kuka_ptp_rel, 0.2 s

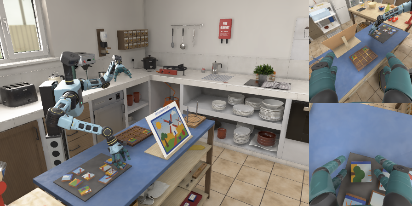R joints 80 103 -103 105 -114 46 -46, 407 -574 42, 39 -23 -89, -50 -87 0, 66, tips 19 -41 131, 19 41 131, -19 42 131, -19 -42 131. L joints 76 39 -30 100 -73 90 -115, 464 84 436, 15 -80 -58, -99 -9 -13, 112, tips 19 66 131, 19 -66 131, -19 -66 131, -19 66 131. Torso joints 727. Base. Camera 389 -1820 848, 17 93 -32, 98 -18 -2

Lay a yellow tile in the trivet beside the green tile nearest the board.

R: PTP_REL {A1 -0.55, A2 -0.59, A3 -0.65, A4 -0.47, A5 -0.62, A6 -1.07, A7 0.80}
R: GRIP(66.6)
